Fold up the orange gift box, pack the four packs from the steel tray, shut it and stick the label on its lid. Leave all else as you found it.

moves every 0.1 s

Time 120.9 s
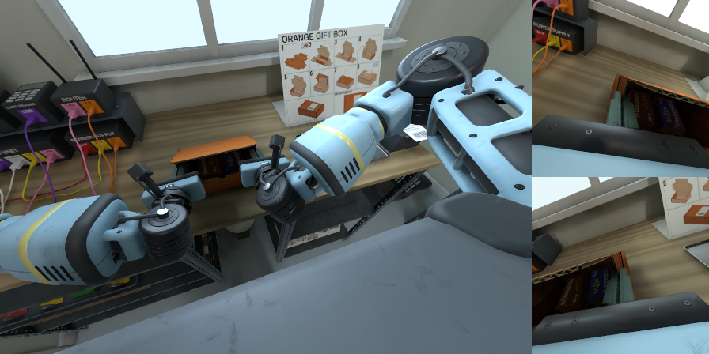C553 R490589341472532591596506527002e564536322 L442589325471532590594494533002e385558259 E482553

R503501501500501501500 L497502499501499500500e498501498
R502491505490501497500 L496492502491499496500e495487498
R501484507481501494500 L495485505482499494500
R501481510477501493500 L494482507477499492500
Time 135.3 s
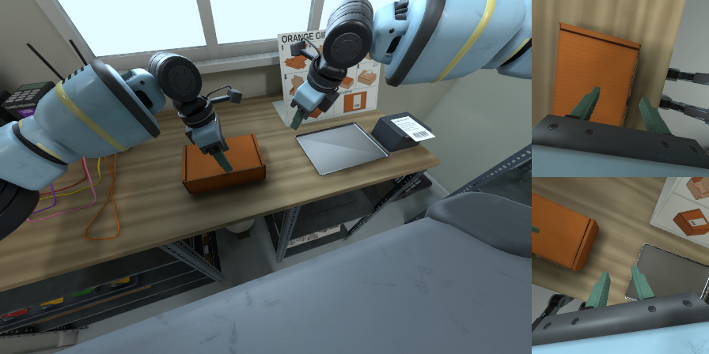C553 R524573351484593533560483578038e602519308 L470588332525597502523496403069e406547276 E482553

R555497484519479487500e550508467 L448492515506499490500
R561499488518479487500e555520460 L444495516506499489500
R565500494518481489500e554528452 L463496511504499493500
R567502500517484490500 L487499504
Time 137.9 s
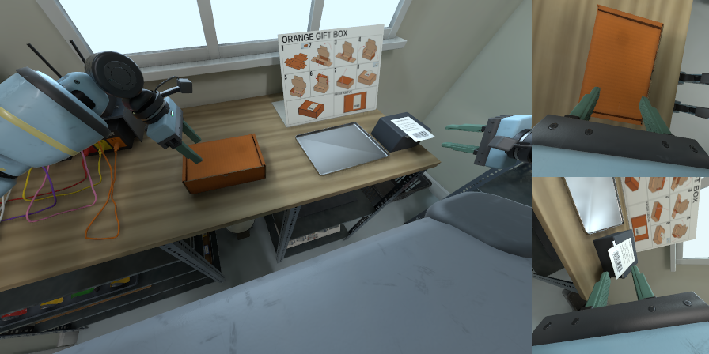C553 R626583348475552582485414550038e641566227 L452586337536593509524500403069e393549267 E482553

R498509511504500501500
R496517520508499502500e502498510
R496517522507499502500e503495513
R496513519505500502500e504491514
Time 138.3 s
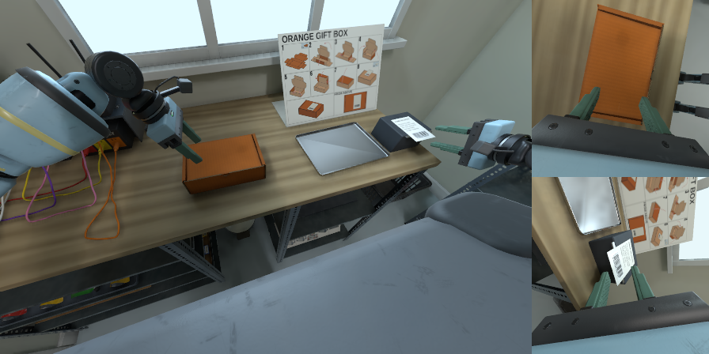C553 R625588355473545585487411543038e642566230 L452586337536593509524500403069e393549267 E482553

R495510517e505487516
R496509514
R497504509
hold
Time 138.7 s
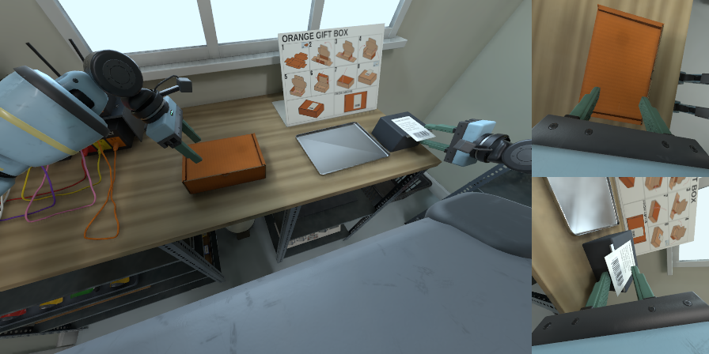C553 R623591361473542587488409540038e643561236 L452586337536593509524500403069e393549267 E482553

hold
hold
R500500500500500500462
hold
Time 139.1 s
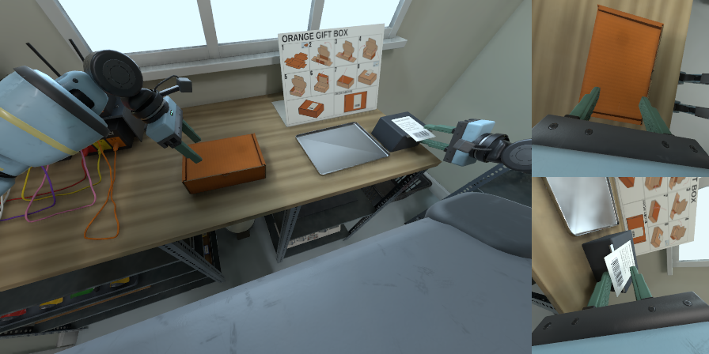C553 R623591361473542587488409540027e643561236 L452586337536593509524500403069e393549267 E482553

hold
hold
hold
hold
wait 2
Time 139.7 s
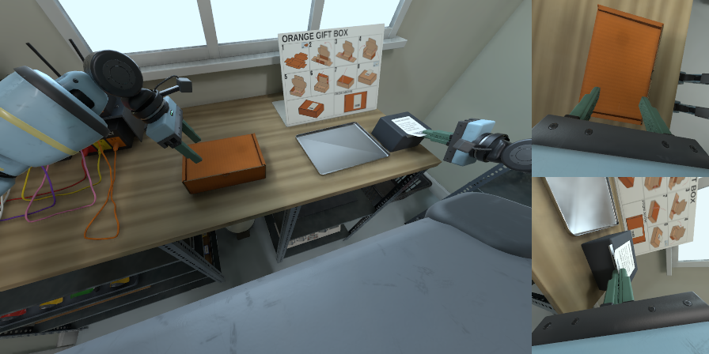C553 R623591361473542587487409540000e643561236 L452586337536593509524500403069e393549267 E482553

R500494501498500500500
R499486503496500499500
R498481505496500499500
R497481506496500499500
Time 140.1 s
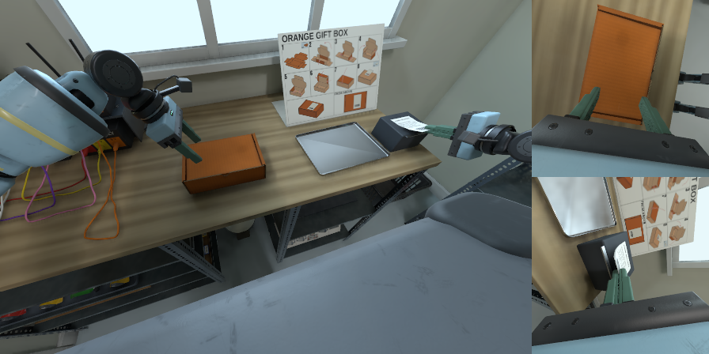C553 R623587362474545585487411543000e644558238 L452586337536593509524500403069e393549267 E482553

R497477508495500498500
R497472510494500498500
R497468510494500498500e500491519
R496470510494500498500
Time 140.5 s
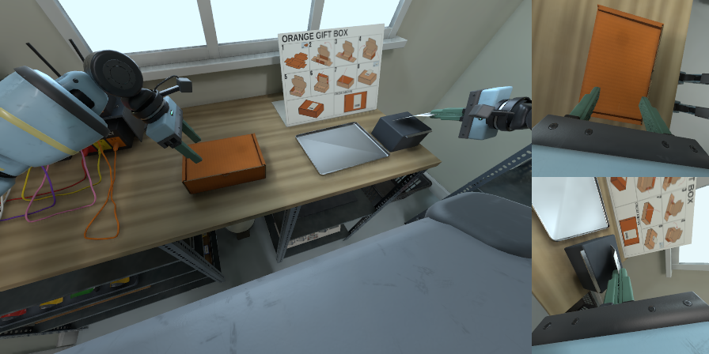C553 R622575366475553581484415551000e644554245 L452586337536593509524500403069e393549267 E482553

R498480507
hold
hold
hold
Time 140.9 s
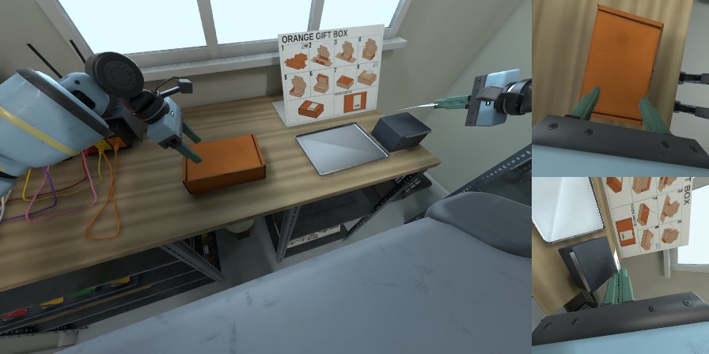C553 R621570368476556579483417554000e644552248 L452587337536593509524500403069e393549267 E482553

R472498492498500500500 L500509502
R444496485497501499500e500497503 L499518503500499500500
R432495482496501498500e500496508 L499519502
R433495481496501499500e498494516 L499514501
